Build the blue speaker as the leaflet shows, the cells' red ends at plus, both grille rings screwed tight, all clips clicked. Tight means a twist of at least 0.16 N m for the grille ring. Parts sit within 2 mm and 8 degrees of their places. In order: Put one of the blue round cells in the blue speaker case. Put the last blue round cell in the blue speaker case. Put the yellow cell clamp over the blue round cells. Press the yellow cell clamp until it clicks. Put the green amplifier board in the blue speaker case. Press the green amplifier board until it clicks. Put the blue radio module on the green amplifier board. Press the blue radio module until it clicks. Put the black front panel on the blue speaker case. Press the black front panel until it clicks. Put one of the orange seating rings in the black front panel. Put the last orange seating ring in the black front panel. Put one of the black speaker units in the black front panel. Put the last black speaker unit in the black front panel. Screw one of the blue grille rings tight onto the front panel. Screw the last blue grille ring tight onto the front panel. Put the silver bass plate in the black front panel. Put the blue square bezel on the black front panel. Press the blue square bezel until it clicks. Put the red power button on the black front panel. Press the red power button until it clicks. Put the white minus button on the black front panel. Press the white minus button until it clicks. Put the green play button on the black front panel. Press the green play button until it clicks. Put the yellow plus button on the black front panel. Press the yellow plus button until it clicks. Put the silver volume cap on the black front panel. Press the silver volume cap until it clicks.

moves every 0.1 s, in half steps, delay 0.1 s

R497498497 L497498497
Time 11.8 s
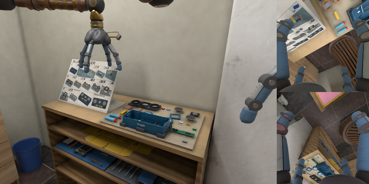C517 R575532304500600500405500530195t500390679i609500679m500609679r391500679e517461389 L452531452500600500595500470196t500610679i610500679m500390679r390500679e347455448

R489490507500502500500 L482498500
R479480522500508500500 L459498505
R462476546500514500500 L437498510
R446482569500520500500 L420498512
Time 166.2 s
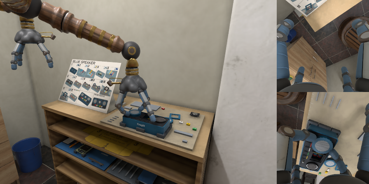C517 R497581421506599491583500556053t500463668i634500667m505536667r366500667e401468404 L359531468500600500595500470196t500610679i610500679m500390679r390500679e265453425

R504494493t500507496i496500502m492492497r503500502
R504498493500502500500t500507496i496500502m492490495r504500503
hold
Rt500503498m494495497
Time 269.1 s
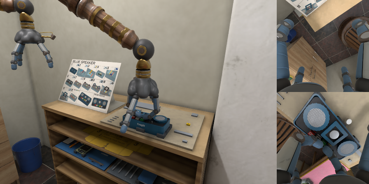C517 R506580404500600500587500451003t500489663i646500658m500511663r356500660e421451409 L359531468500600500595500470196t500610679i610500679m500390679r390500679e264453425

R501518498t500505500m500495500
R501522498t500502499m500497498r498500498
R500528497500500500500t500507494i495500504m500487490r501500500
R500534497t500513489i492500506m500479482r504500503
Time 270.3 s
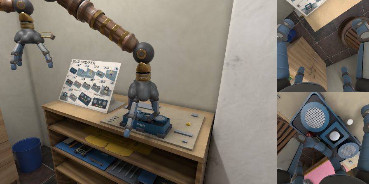C517 R506582404500600501587500451000t500495657i627500671m500507658r371500671e421453409 L359531468500600500595500470196t500610679i610500679m500390679r390500679e265453426

R496496499t500490505i514500490m500508504r487500490
R497490497502502501500t500490505i513500490m500509505
R501492496505508509500t500492504i508500494r495500496
R502496494512516517500t500495502i505500497r495500496
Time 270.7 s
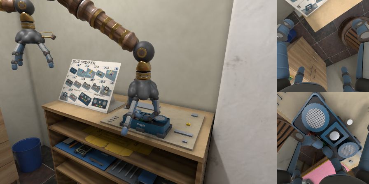C517 R506581404497600502586503449011t500485662i642500660m500515662r362500664e423451409 L359531468500600500595500470196t500610679i610500679m500390679r390500679e264453425

R504502495510514516500t500499501i503500498r495500496
R503504497507508511500i502500498r495500495
R501502498503504505500r496500496
Ri504500497r496500496
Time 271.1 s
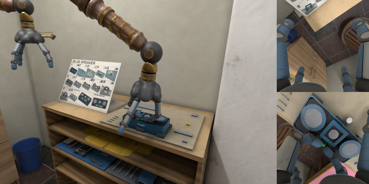C517 R506581404489599508581513443013t500483663i642500661m500515662r358500661e431449410 L359531468500600500595500470196t500610679i610500679m500390679r390500679e264453425

Ri503500497m500502501
Ri504500496
Rt500503500m500498501r496500496
Rt500506500i501500499m500496501
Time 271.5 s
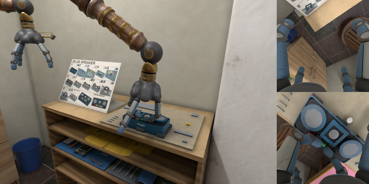C517 R506581404489599508581513443012t500484663i646500658m500515663r358500661e431450410 L359531468500600500595500470196t500610679i610500679m500390679r390500679e264453425

R501502498t500501499m500496500
Rr496500496
Rt500503497i499500501m501496496r497500497
Rt500506497i494500505m501495496r501500500
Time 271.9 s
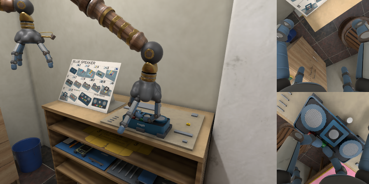C517 R506581404489599508581513443010t500484664i646500658m499513663r359500662e431450411 L359531468500600500595500470196t500610679i610500679m500390679r390500679e264453425

Ri492500506r504500503
R501498498i492500506r504500503
R503496497i492500506r503500502
Ri492500505
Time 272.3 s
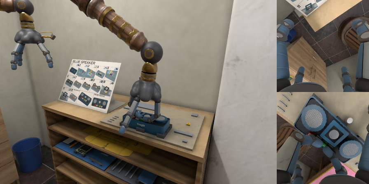C517 R506581404489599508581514443010t500485664i637500664m500514664r368500669e431449410 L359531468500600500595500470196t500610679i610500679m500390679r390500679e264453425

Ri492500505m500494495r499500499
Ri492500505r498500498
hold
Rt500504497i497500502m500495497r497500498
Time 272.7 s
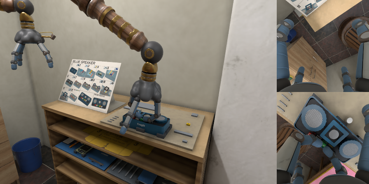C517 R506581404489599508581514443010t500485665i627500671m500514663r373500672e431449410 L359531468500600500595500470196t500610679i610500679m500390679r390500679e264453425

R501496498t500501499i502500499m500499499r497500498
Rt500499500i504500498m500501500r498500499
R503494497t500498500m500502500
R501492496502502501500t500496500i504500497m500504500r495500497
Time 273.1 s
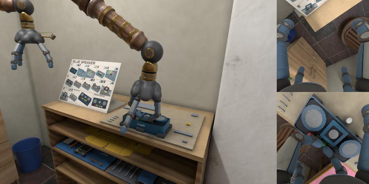C517 R506580404489599508581513443011t500484664i630500669m500515663r372500672e431449410 L359531468500600500595500470196t500610679i610500679m500390679r390500679e264453425

R503478497500508500500t500498499i509500494m500503500r491500494e503478497
R507460498500520500500i512500492m500501500r489500491e498466493
R513458497501542498500i510500493r493500494e478494495
R518466497500562497500i507500494r491500492e471510497
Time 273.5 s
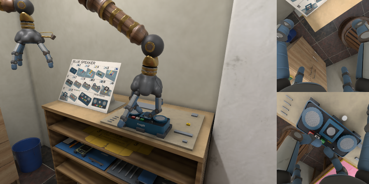C517 R508573404491599510569513429015t500482663i642500661m500517663r363500665e429444409 L359531468500600500595500470196t500610679i610500679m500390679r390500679e264453425

R521474499498574499500t500501500r491500493e484498497
R521482499498576499500i505500496e495488496
R524490496500576497500i503500497
R522492495500578497500i505500496
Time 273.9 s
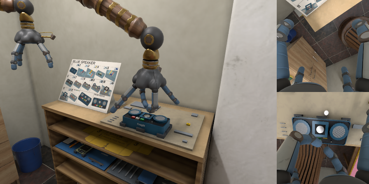C517 R512569404499599512519512403014t500483663i644500659m500517663r354500658e427442408 L359531468500600500595500470196t500610679i610500679m500390679r390500679e264453425

R521494494497578497500i502500498
R519494495497576497500
R519496495498576499500
R518498494497576500500
